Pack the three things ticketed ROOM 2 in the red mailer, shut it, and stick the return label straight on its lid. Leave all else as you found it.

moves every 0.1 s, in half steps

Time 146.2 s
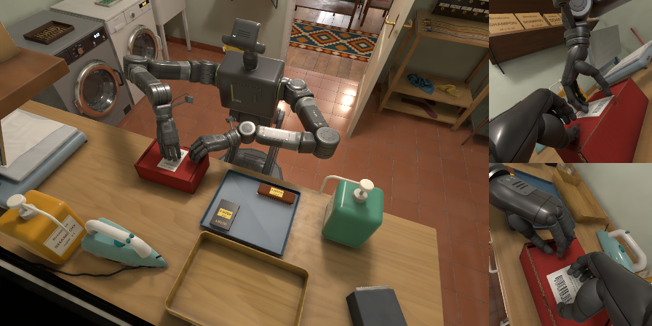C550 R438697430497600506528507404054t515513624i521580625m504583626r488581621l472582609e387660513 L457697422434569470563572528010t516464624i520439626m504439625r488438622l472436609e582685431

R510518533i500499500m501491500 Lt495512502
R510518533 Lt495513502
R508516532m500496500e498494512 Lt495513502
R510516533i501498500e498494512 Lt495514502
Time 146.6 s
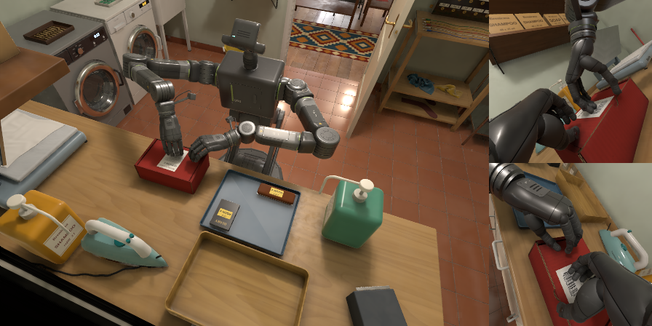C550 R439698435498600507528507404052t515513624i520584625m505576625r488581621l472582609e386660516 L457697422434569470563572528011t516465624i520439626m504439625r488438622l472436609e582685431

R512516531i501495500m499500500e496500509 Lt495514502
R510516531m499503500 Lt495515502
R501516527i502493501m499504500 Lt495515502
R489514522i502492501m500505500 Lt495516502
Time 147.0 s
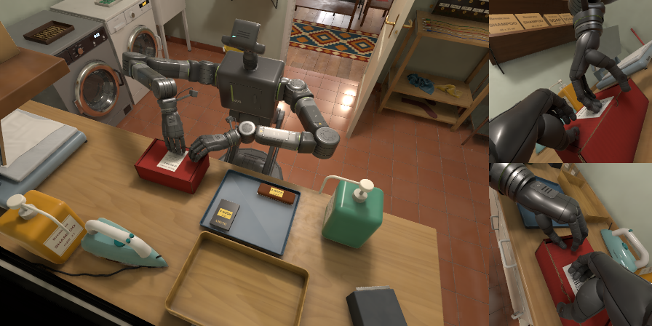C550 R440698440498600507528507404055t515513624i521586625m504579625r488581621l472582609e385660519 L457697422434569470563572528012t515465624i520439626m504439625r488438622l472436609e582685431

R480514518i501491501
R474516515i500488500
R473516511i499488500 Lt495517503
R472516507i498489499m500499500
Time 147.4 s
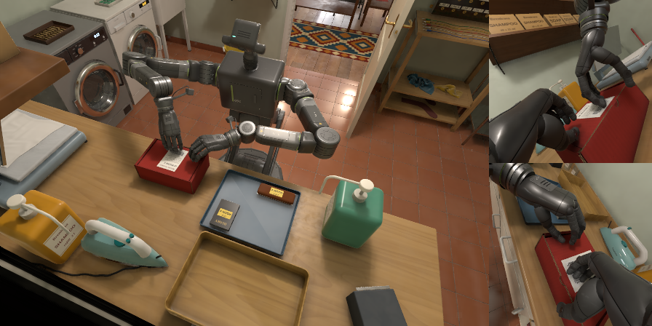C550 R436698442498600507528507404052t515513624i523580626m504581625r488581621l472582609e383662522 L457696422434569470563572528012t515466624i520439626m504439625r488438622l472436609e582685431

R476514495i498491499
R483514484 Lt495517502
R486512477i499499500 Lt495518502
R487510475i499503501m499504502 Lt496518502
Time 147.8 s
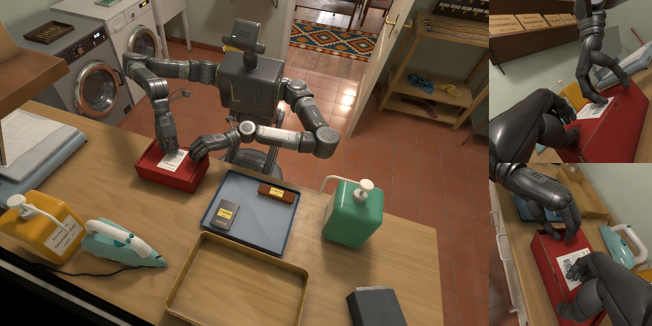C550 R433698439498600508529509405045t515513624i521570624m505576624r488581621l472582609e383662521 L457696422434569470563573528012t514466624i520439626m504439625r488438622l472436609e582685431

R487510473i499507501
R489510471i500509502m499507503 Lt497519502
R489510471i500511502m499508503
R489510471i500512501m499509503e507496485 Lt498519502
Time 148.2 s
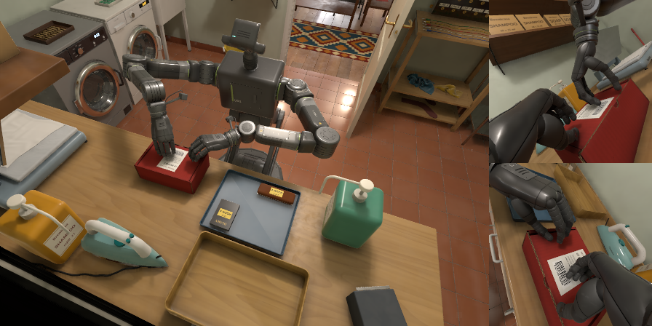C550 R431698434498600509528509405046t515513624i521573625m504576625r488581621l472582609e384662518 L457696422434569470563573528013t514467624i520439626m504439625r488438622l472436609e582685431

R489512471i500513501m499510502
R489514471i500513500 Lt498519502
R489514471i500511500m499510502 Lt498519502
R489514471i500511500 Lt499520502
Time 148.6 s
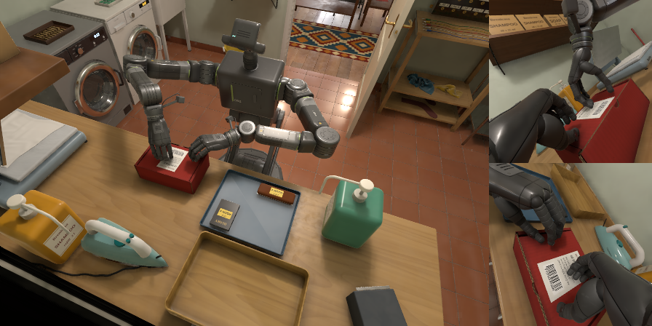C550 R430697429498600508528509405052t515513624i521580625m504579625r488581621l472582609e386661515 L457696422434569470563573528013t514467624i520439626m504439625r488438622l472436609e582685431

R489514471m500509502
R489514471m500509502
R489514471
R489514471i499504500m500510502
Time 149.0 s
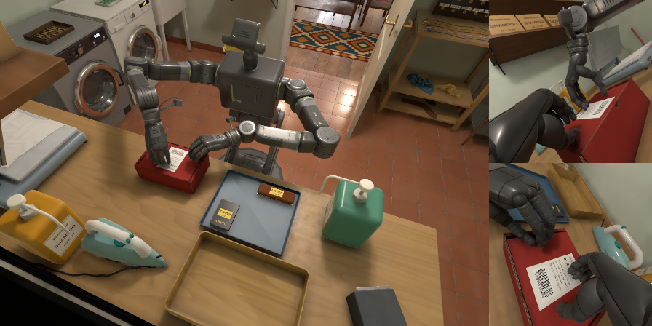C550 R428697423498600508529508405054t515513624i521584625m504580625r488581621l472582609e387662511 L457696422434569470563573528014t514467624i520439626m504439625r488438622l472436609e582685431

R489514471
R489514473i499503501 Lt499520502
R491516482i500502501
R494516491i500501501m499509502
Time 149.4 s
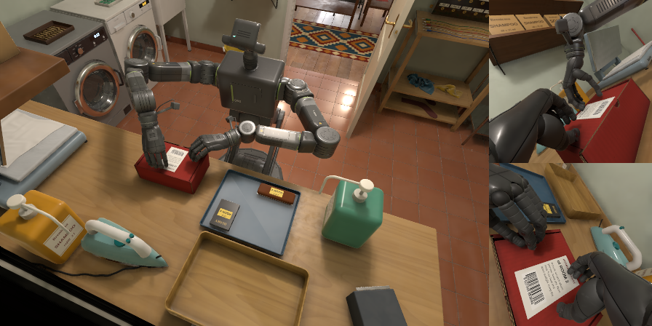C550 R427697419498600508528508405054t515513624i521583626m504581626r488581621l472582609e389662508 L457696422434569470563573528014t515467624i520439626m504439625r488438622l472436609e582685431

hold
Ri499501500m499507501 Lt499519502
hold
R498504500i499500499 L500502500t500525501i501494500m500495501r499494500l500495500
R496478499m499506501 L500482500t500532499i501489500m500489500r500490500l500489500
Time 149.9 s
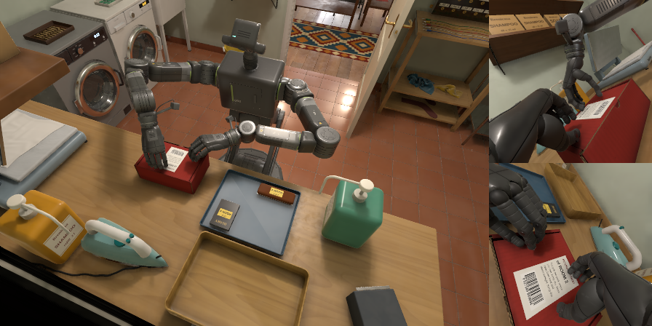C550 R426697419498600509528509405055t515513624i521583625m504583626r488581621l472582609e389662508 L457695422434569470563572528020t515471624i521436626m504436625r488435622l472433609e582684431

R488448508502504502500i499499500e507472506 L504458501t500532499r500490500
R472422525496512501500i500498500m500499500e496466532 L516436501502498498500i500494500r500494500
R449422551490520500500m501494499e478478559 L538430504503494496500t500513499
R430436565484526499500i501498500m501494499e465494581 L562438504503490495500t500488501
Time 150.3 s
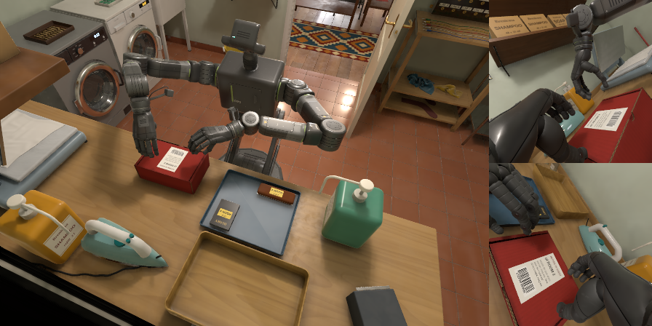C550 R419683425498600505519505402054t515513624i520581625m504583626r488581621l472582609e388657514 L461684421436571470564571531057t515499624i521428626m504428625r488427622l472425609e585674432

R418454571484530499500m500496499 L578456499504486491500t500481501
R416460571484532499500m500498500 L585462495504486491500t500482501e570448539
R417462569484532499500m500499500 L583466492506486491500t500490500
R421462566484530499500 L578468496506488493500
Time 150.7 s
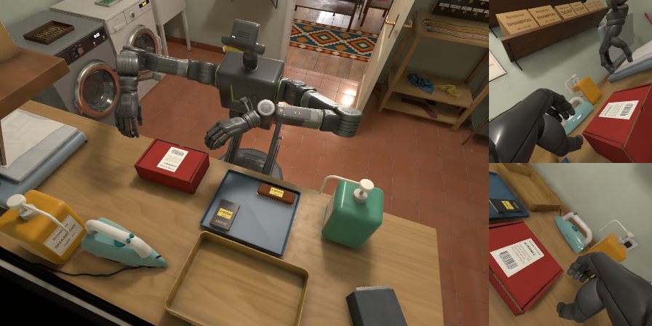C550 R402675438499600493497493400053t515513624i521580625m504581625r488581621l472582609e381660532 L478677420443575466564566539037t515480625i521428626m504428625r488427622l472425609e598664439

R435468558486526499500 L564474499504490493500
R450476543490518500500 L549480498503492495500
R470484527494512501500 L531488498
R485492511 L516494499
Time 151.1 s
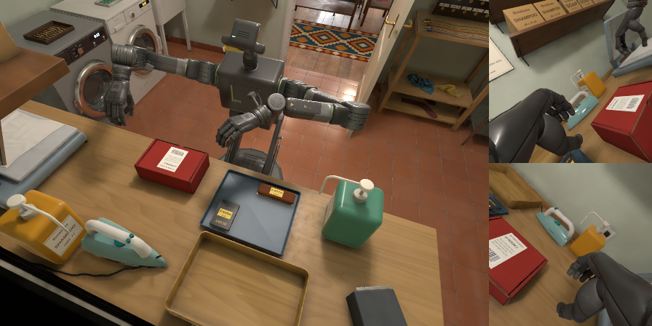C550 R393671446498599486485486402053t515513624i521580625m504581625r488581621l472582609e378664543 L487673420447577465564563543036t515479625i521428626m504428625r488427622l472425609e606662445

hold
hold
R504498503
hold
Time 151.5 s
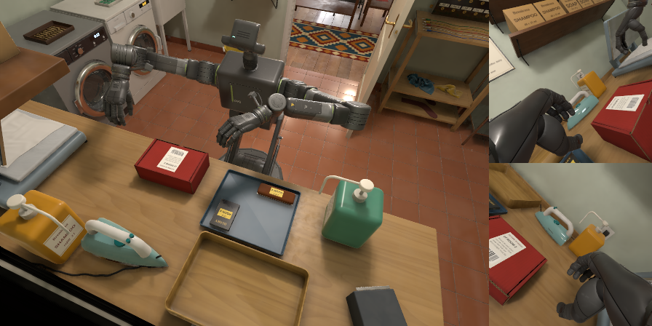C550 R392671446498599486485486402053t515513624i521580625m504581625r488581621l472582609e378664543 L487673420447577465564563543036t515479625i521428626m504428625r488427622l472425609e607661445

hold
hold
hold
hold
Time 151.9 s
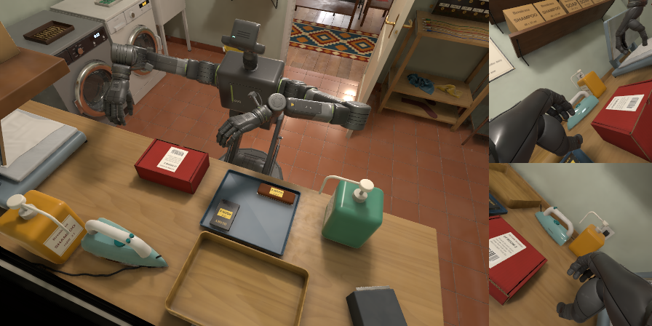C550 R392671446498599486485486402053t515513624i521580625m504581625r488581621l472582609e378664543 L487673420447577465564563543036t515479625i521428626m504428625r488427622l472425609e607661445

L502500502
hold
hold
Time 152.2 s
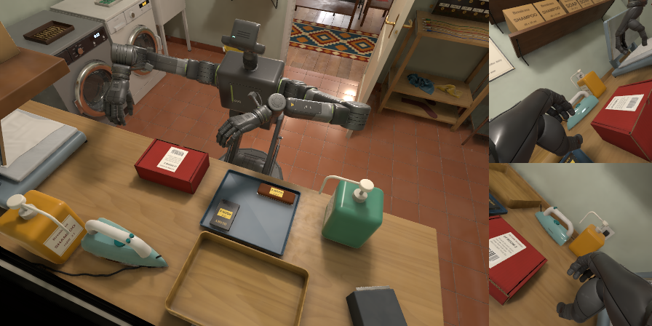C550 R392671446498599486485486402053t515513624i521580625m504581625r488581621l472582609e378664543 L487673420447577465564563543036t515479625i521428626m504428625r488427622l472425609e607662445

hold
hold
hold
hold
hold
hold
hold
hold
hold
hold
hold
hold
hold
hold
hold
hold
hold
hold
hold
hold
L502498500
done
